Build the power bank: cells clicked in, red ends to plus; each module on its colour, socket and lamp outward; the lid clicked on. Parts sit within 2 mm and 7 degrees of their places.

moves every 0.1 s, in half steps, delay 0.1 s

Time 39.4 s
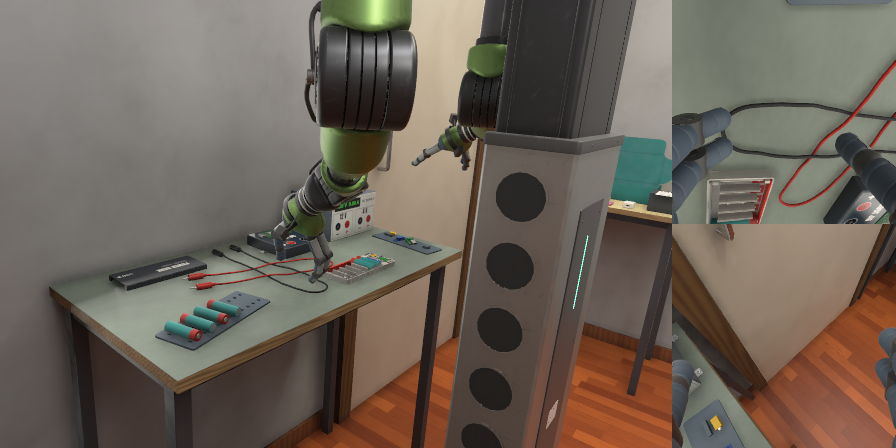C515 R579549603488564576599500516126t500425646i512574647m488574647e570503484 L485589488492595529418478552073t500546645i512455647m488456647e508499385

L382500385462488487500
L387500385467488485500
L403500398477490488500
L422500416485492491500
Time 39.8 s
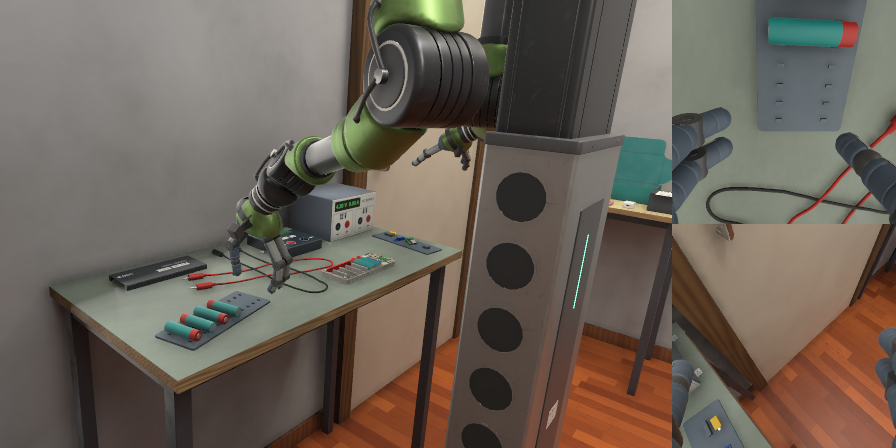C515 R579549603488565575599500516126t500425646i512574647m488574647e570503484 L464589467496600507413494549074t500546645i512455647m488456647e524499389

L451502445
hold
L490500488
hold
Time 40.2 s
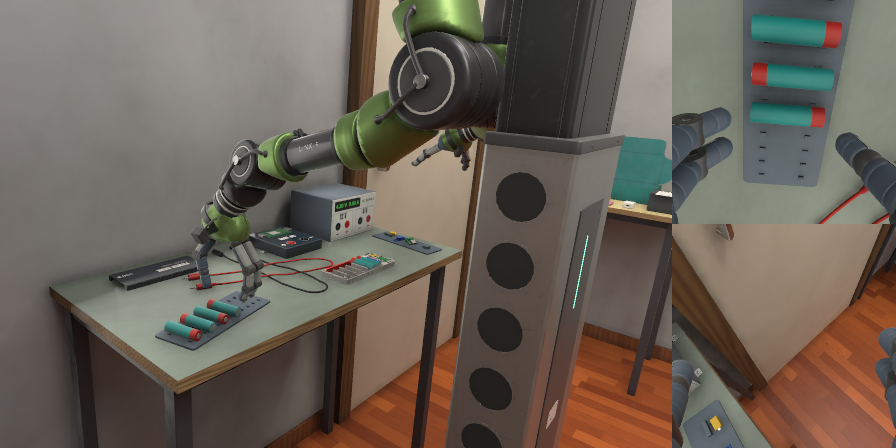C515 R579549603488565575599500516126t500425646i512574647m488574647e570503484 L455589456500600501411500546074t500546645i512455647m488456647e530499396

hold
hold
L498520501
L497540503
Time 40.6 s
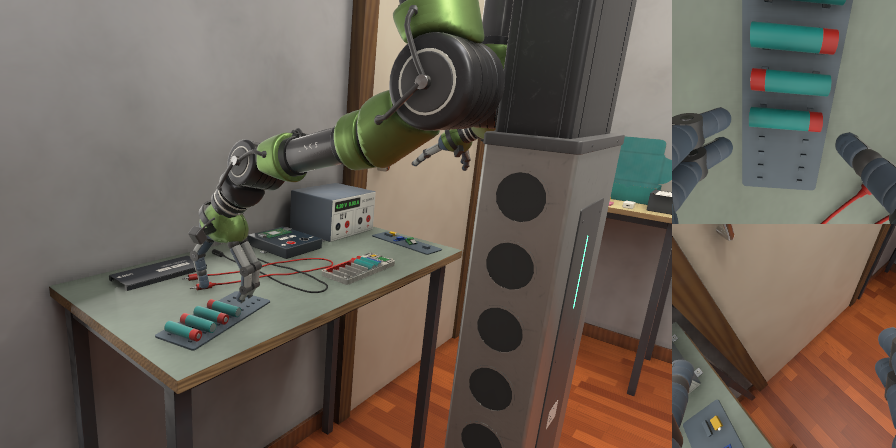C515 R579549603488565575599500516126t500425646i512574647m488574647e570503484 L454589456500600500411500546074t500546645i512455647m488456647e530499397

L498550501
L498544501
L500528500
L500514500
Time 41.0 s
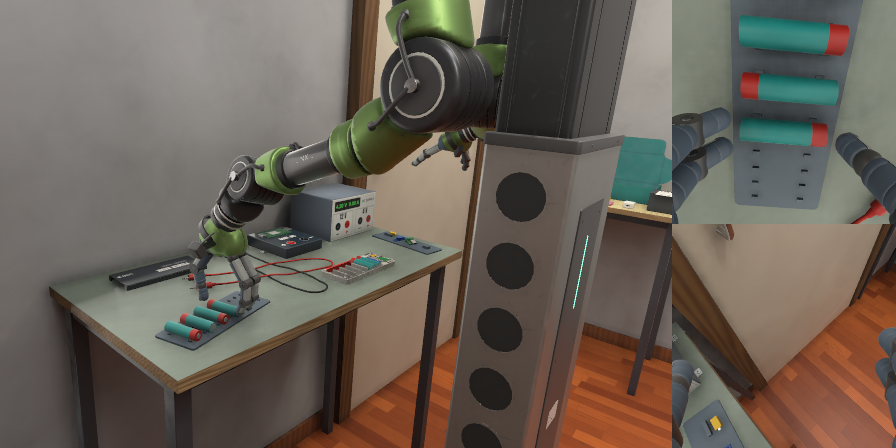C515 R579549603488565575599500516126t500425646i512574647m488574647e570503484 L454596456500600500411500546074t500546645i512455647m488456647e528500398

hold
hold
hold
Lt500496500i500504500m500504500
Lt500495500i500505500m500505500
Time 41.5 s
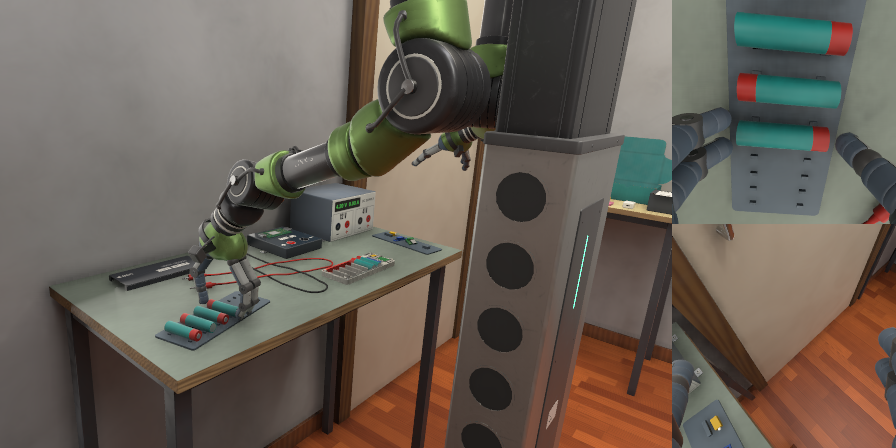C515 R579549603488565575599500516126t500425646i512574647m488574647e570503484 L454597456500600500411500546074t500546645i512455647m488456647e527501399

Lt500495500i500505500m500505500
L502500499t500495500i500505500m500505500
Lt500495500i500505500m500505500
Lt500499500i500501500m500501500
Lt500496500i500502500m500503500
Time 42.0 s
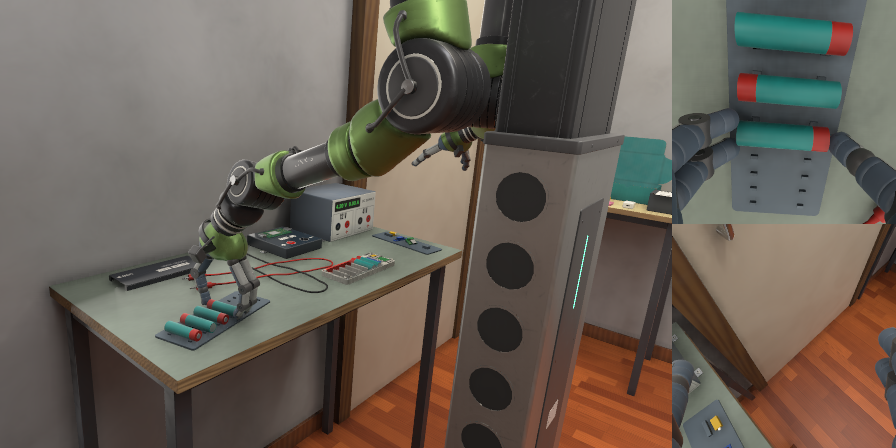C515 R579549603488565575599500516126t500425646i512574647m488574647e570503484 L454597456500600500411500546062t500540646i512461647m488461647e527501399

Lt500493499i500505499m500505499
Lt500491498i500506499m500507499
hold
Lt500491499i500507500m500508500
Lm500508499
hold
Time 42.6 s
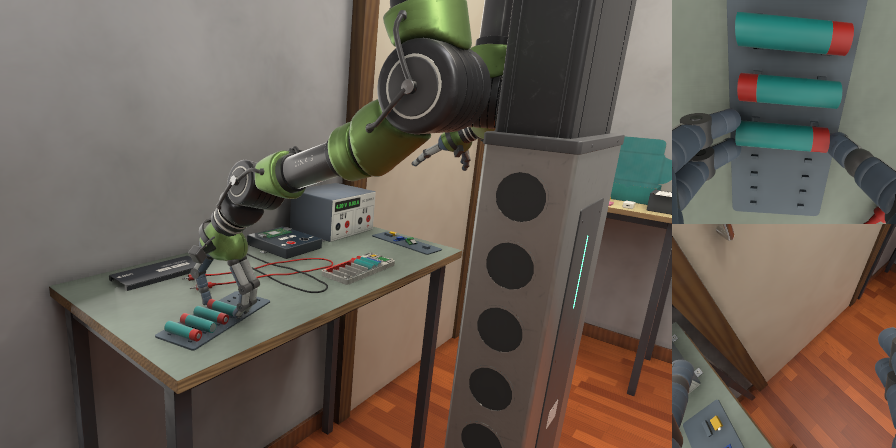C515 R579549603488565575599500516126t500425646i512574647m488574647e570503484 L454597456500600500411500546060t500539645i512462646m488462646e527501399

hold
L503476503
L508454509
L526450536503502503500
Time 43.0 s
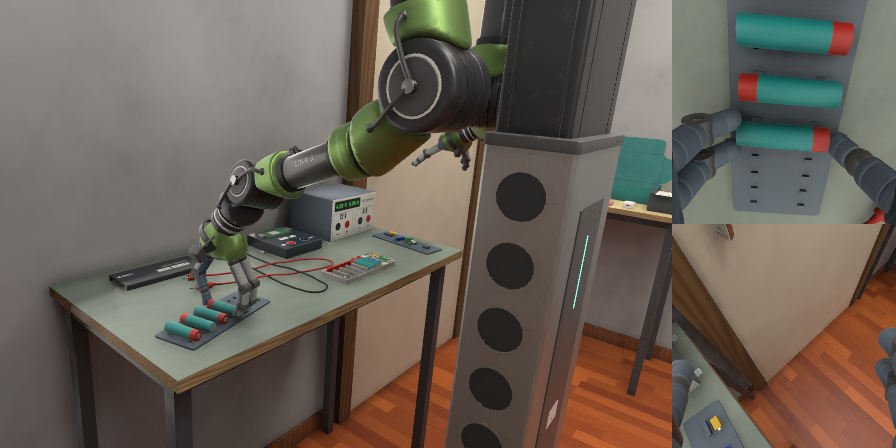C515 R579549603488565575599500516126t500425646i512574647m488574647e570503484 L454597456500600500411500546059t500539645i512462647m488462646e527501399

L547462565505506506500
L566480588513508510500
L577490602520510512500
L590494609528512513500
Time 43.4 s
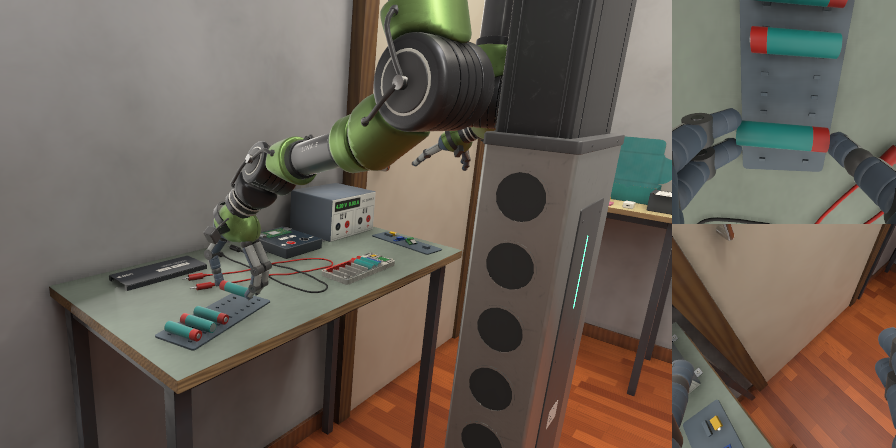C515 R579549603488565575599500516126t500425646i512574647m488574647e570503484 L458591463498600501412498547059t500539645i512462647m488462646e525500393

L601496616536512512500
L611496619536514507500
L618496618532514502500
L617498611517514496500
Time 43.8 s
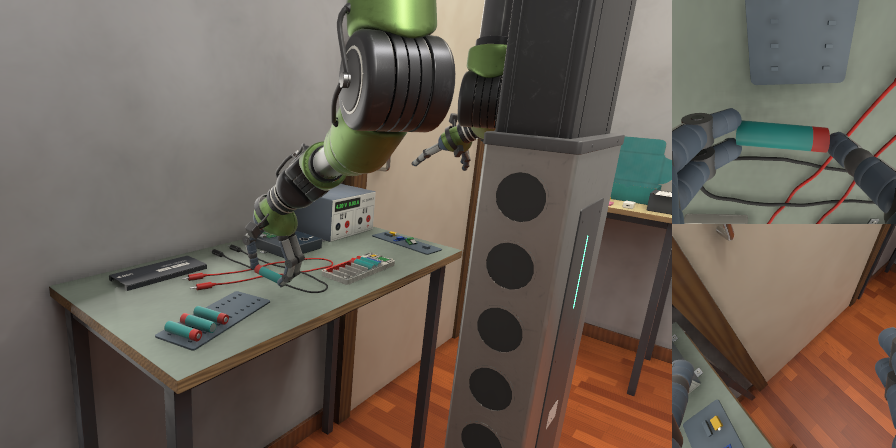C515 R579549603488565575599500516126t500425646i512574647m488574647e570503484 L472590480491598515415484551059t500539645i512462647m488462646e512500388

L617502604502512490500
L616506599484512487500
L619508597472512487500
L625508598464512490500
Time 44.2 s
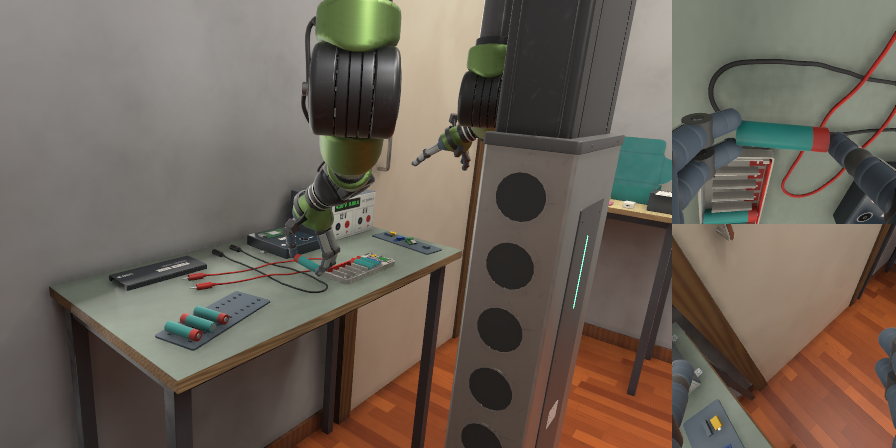C515 R579549603488565575599500516126t500425646i512574647m488574647e570503484 L492590500495597523419482556059t500539645i512462647m488462646e504503398

L625508595462512494500
L609504579469512497500
L586502559478508498500
L553500534
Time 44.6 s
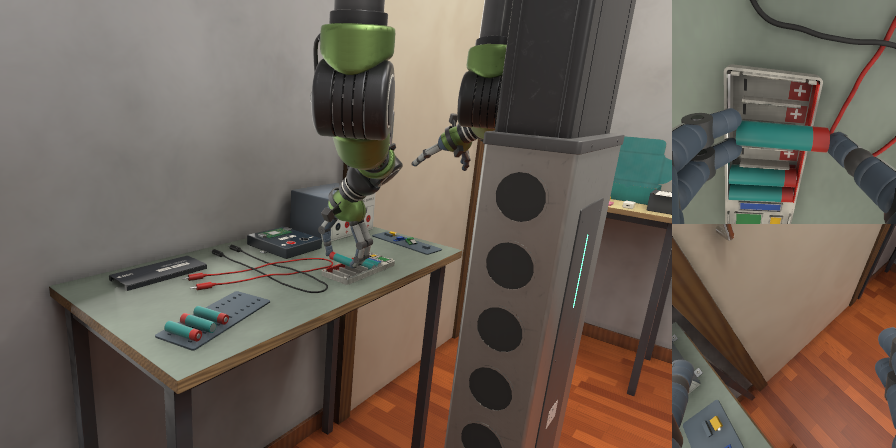C515 R579549603488565575599500516126t500425646i512574647m488574647e570503484 L511592514499600505423496563059t500539645i512462647m488462646e506505422

L527498517
L509498505499502498500
L502498499
hold
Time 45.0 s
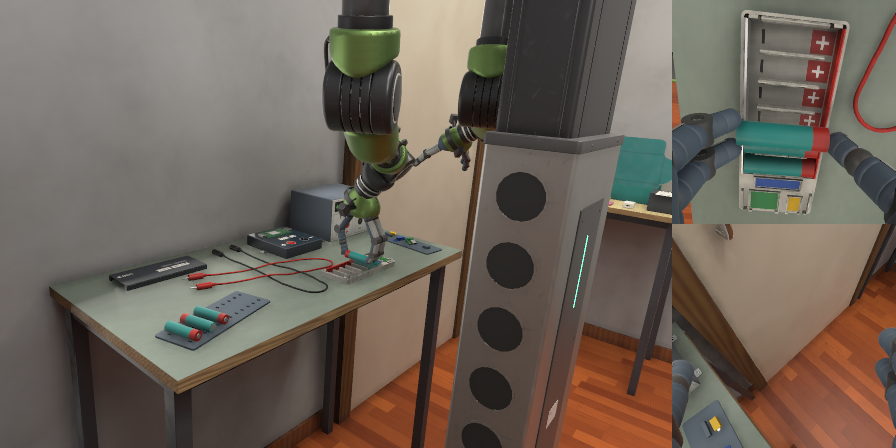C515 R579549603488565575599500516126t500425646i512574647m488574647e570503484 L518592519500600499424500565059t500539645i512462647m488462646e509504430

hold
hold
hold
L499510498
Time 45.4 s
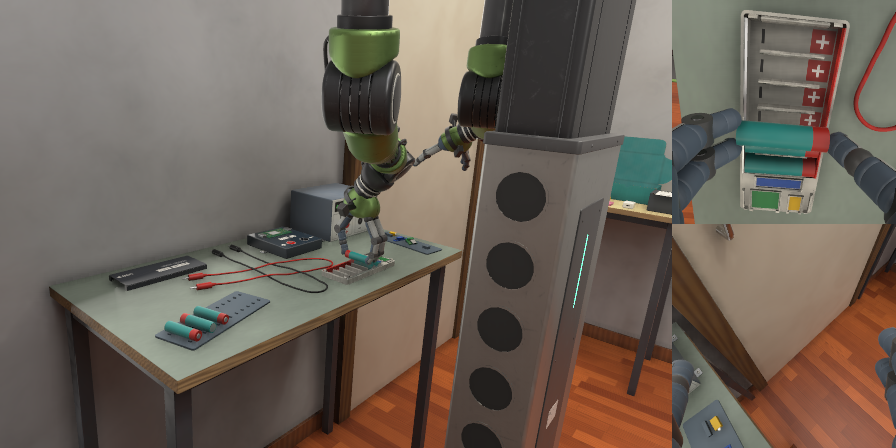C515 R579549603488565575599500516126t500425646i512574647m488574647e570503484 L518592519500600500424500565059t500539645i512462647m488462646e509504430

L499520498
L497526500
L499526498
hold
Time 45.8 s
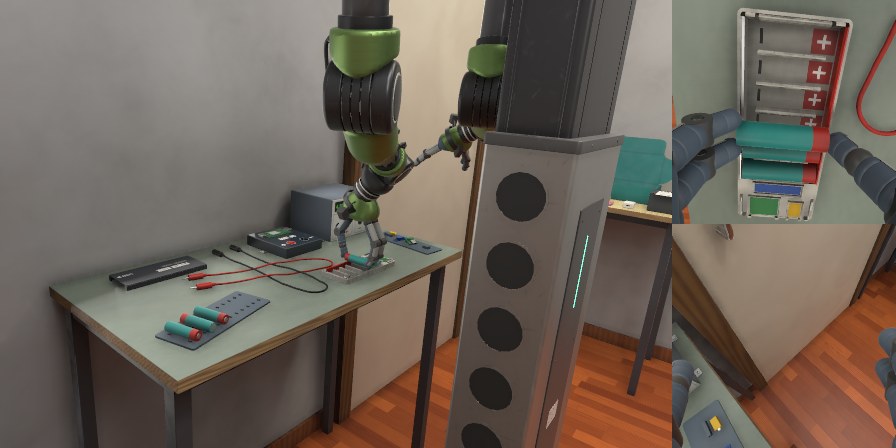C515 R579549603488565575599500516126t500425646i512574647m488574647e570503484 L517594519500600499424500565059t500539645i512462647m488462646e509504431

hold
hold
L500502497
hold
hold
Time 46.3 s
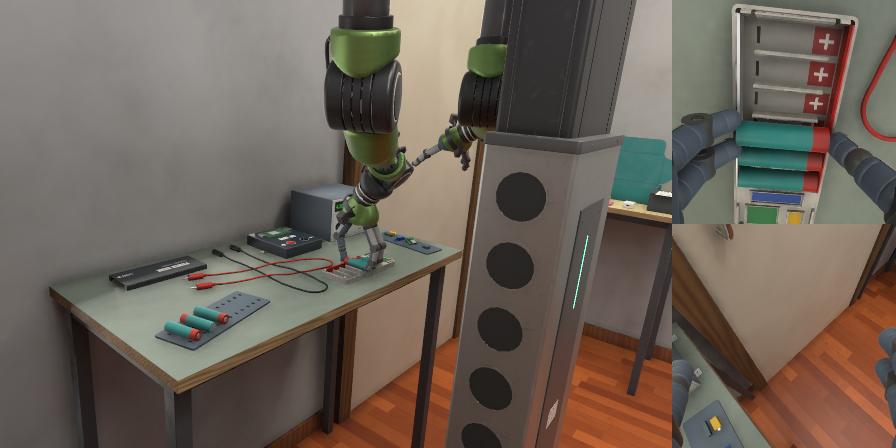C515 R579549603488565575599500516126t500425646i512574647m488574647e570503484 L517596519500600500424500565059t500539645i512462647m488462646e509504432

Lt500493499i500506499m500506499
Lt500498500i500502500m500502500
Lt500501500i500499500m500499500
Lt500502500i500498500m500498500
Lt500503500i500496500m500497500
Lt500504500i500495500m500496500
Lt500504500m500495500
Lm500497500
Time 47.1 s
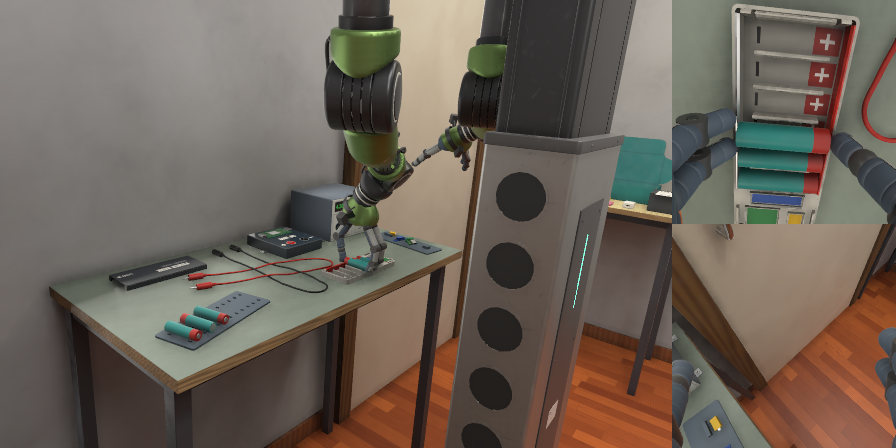C515 R579549603488565575599500516126t500425646i512574647m488574647e570503484 L517597519500600500424500565067t500543645i512457647m488458646e509504432

Li500499500
hold
L500496497
L503480495
L511464488
L529464472
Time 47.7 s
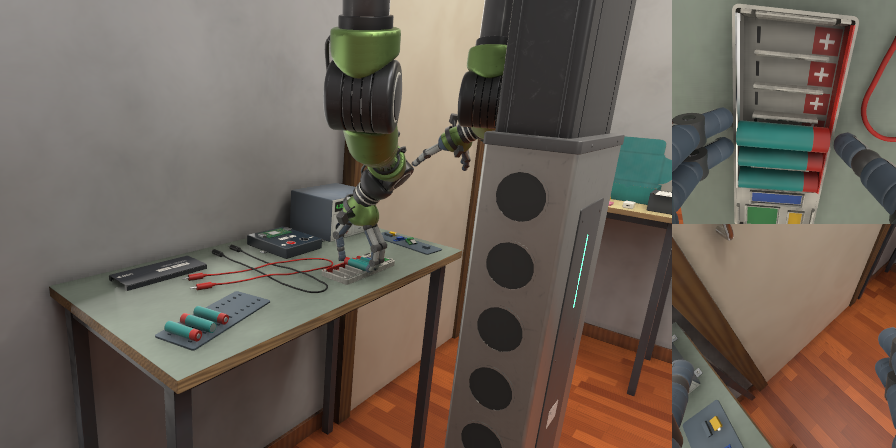C515 R579549603488565575599500516126t500425646i512574647m488574647e570503484 L517596519500600500424500565071t500545645i512456647m488456646e509504432

L546476458
L549496453
L540512463
L525524477500502500500
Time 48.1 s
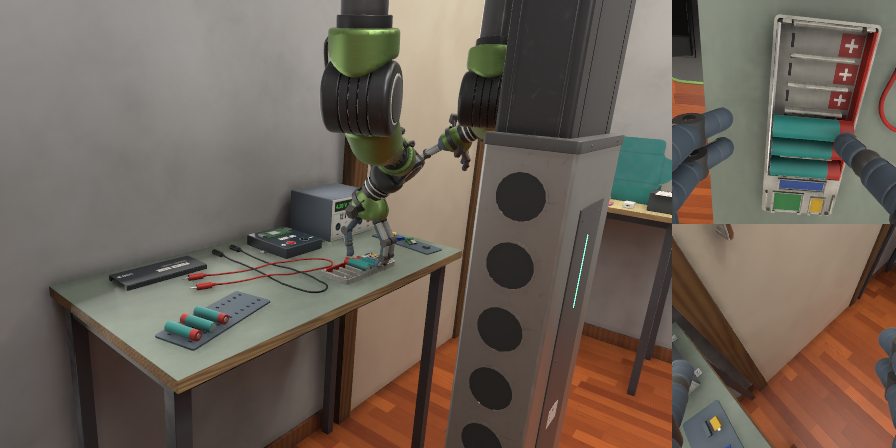C515 R579549603488565575599500516126t500425646i512574647m488574647e570503484 L523592514500600500424500565071t500545645i512456647m488456646e509505427

L511530488
L505532493
L502534496t500498501
L501530494
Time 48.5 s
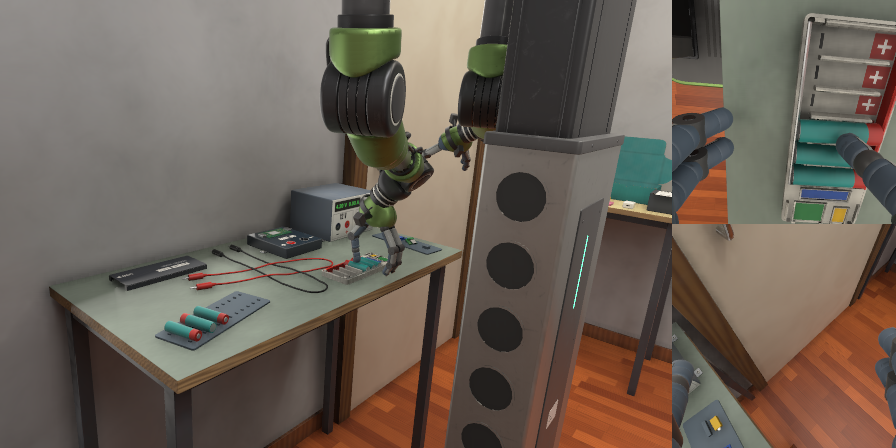C515 R579549603488565575599500516126t500425646i512574647m488574647e570503484 L526595512499600501425499566072t500546645i512456647m488456646e509505427

hold
hold
Lt500498502
L499526496
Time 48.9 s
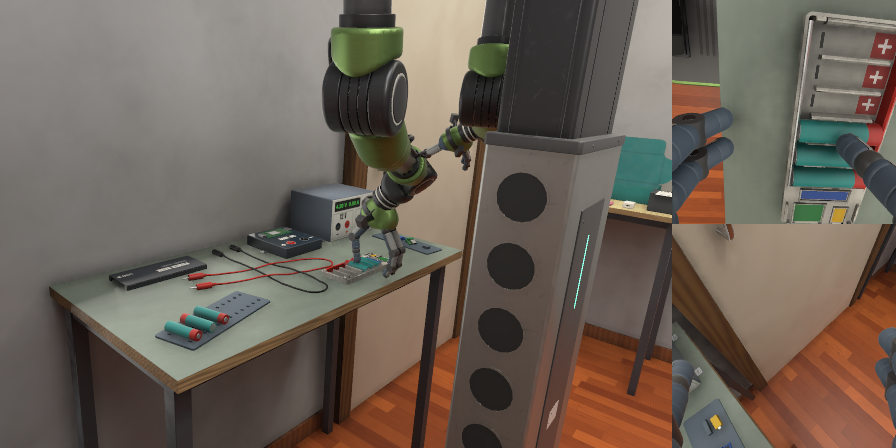C515 R579549602488564576599500516126t500425646i512574647m488574647e570503484 L526596512497600503425495565073t500546644i512456647m488456646e509505427

Lt500498503
L499522496t500499503i500499500m500499500
L498500494492500491500
L491478489492494491500
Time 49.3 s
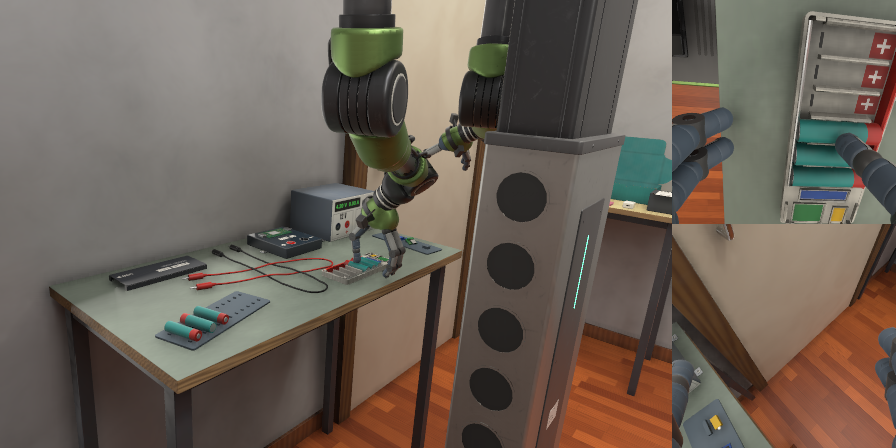C515 R579549602488564576599500516126t500425646i512574647m488574647e570503484 L526595512496600504424494565072t500546645i512456647m488456646e509505427

L465470472498476488500m500499500
L437468450507452489500
L407474426520426489500t500500499
L388484402530406489500t500501498
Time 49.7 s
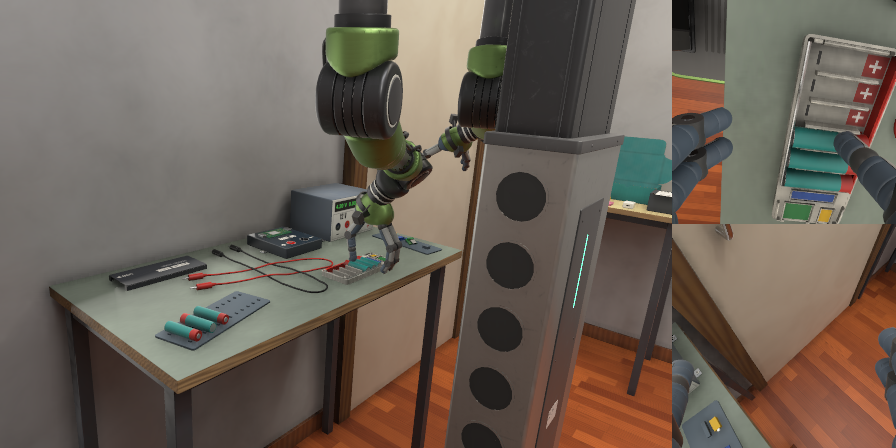C515 R579550603488565575599500516126t500425646i512574647m488574647e570504484 L522592509500600503418498557072t500545647i512455647m488456646e507505422

L374490388542394489500
L371494381551388490500
L371496375557384491500
L376496371558382492500
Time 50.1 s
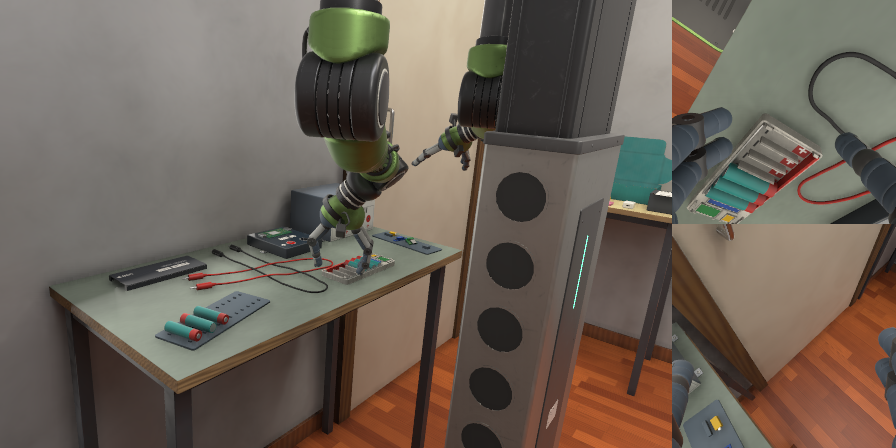C515 R579549603488565575599500516126t500425646i512574647m488574647e570503484 L504590493500597523400498507073t500546645i512455647m488455646e501504402

L381494367553382493500
L387494362542380492500
L396492361527380489500
L403492360511380481500
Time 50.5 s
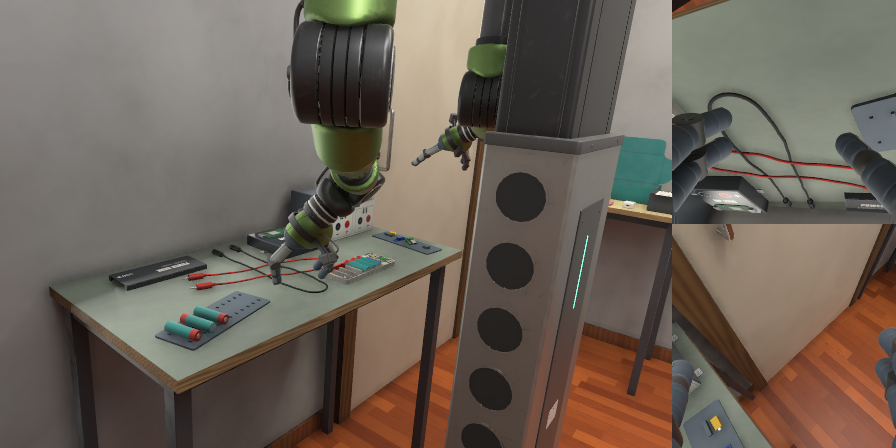C515 R579549603488565575599500516126t500425646i512574647m488574647e570503484 L484589474482588545416510447073t500546645i512455647m488455646e502498382

L418492366494388474500
L431492373484396467500
L443492381480404462500
L450494384478408456500
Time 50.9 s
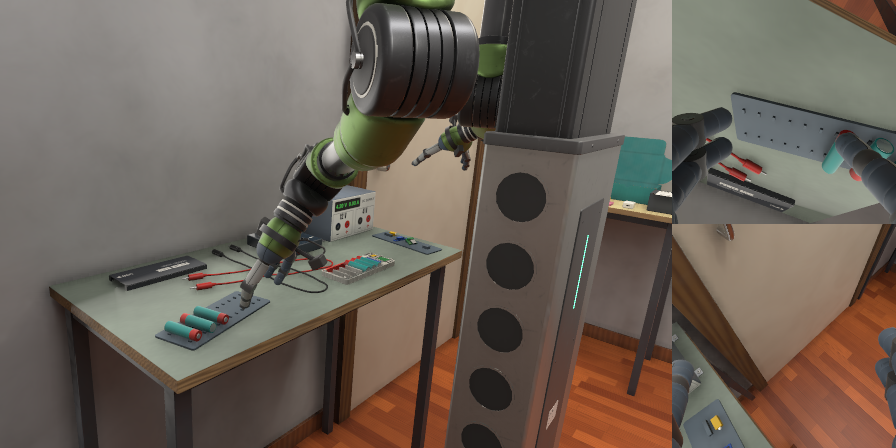C515 R579549603488564576599500516126t500425646i512574647m488574647e570503484 L470588452469590530465519408073t500546645i512455647m488455646e519496379

L454494383480410452500
L461494378483410450500
L468494371488410450500
L476494365492408455500
